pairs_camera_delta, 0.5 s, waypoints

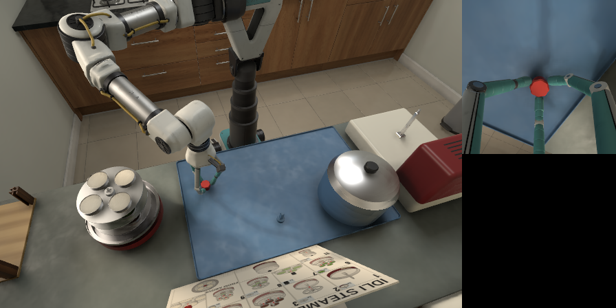R -84 99 819, 1 61 79, -96 23 -17, 29, tips 0 -20 200, 19 11 200, -19 11 200. Base. Camera 734, -1 -62 -79

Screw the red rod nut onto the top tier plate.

position x=+0 y=+0 z=+0 grip=-17 thumb thumb_x=+0 thumb_y=+8 thumb_z=-3 index index_x=-10 index_y=-6 index_z=-3 middle middle_x=+8 middle_y=-5 middle_z=-3 | base forward=+0 left=+0 turn_left=+0.0
